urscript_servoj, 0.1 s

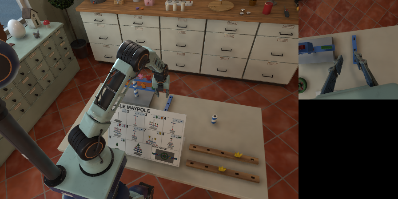R joints 31 45 18 98 -11 25 -18, 601 -139 124, 27 5 -96, 16 -99 -1, 43. Torso joints 371. Base. Camera -293 -397 1065, 64 25 -72, 29 -95 -8
servoj([0.5349, 0.7808, 0.3168, 1.7120, -0.1999, 0.4317, -0.3171])
rq_move(175)
set_torso([0.371])
set_base([0.000, 0.000, 0.0000])

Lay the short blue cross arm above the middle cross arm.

servoj([0.4637, 0.8886, 0.2173, 1.6250, -0.1852, 0.3857, -0.2005])
